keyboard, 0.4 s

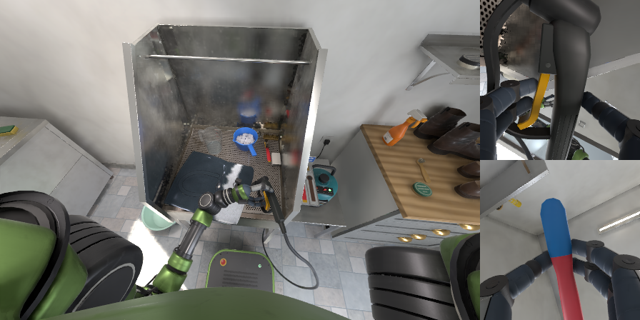R 680 711 -2, 16 -78 60, -93 -32 -16, 13, tips 0 -14 144, 12 17 146, -12 15 146. L 112 624 260, 95 31 9, 28 -93 25, 46, tips 0 30 144, 12 -31 146, -12 -36 146. Base. Head 5 55. Camera 1650, 0 82 57, 100 0 0

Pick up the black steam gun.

R> x13 L> a7 r1 s34 k1 q2 x15
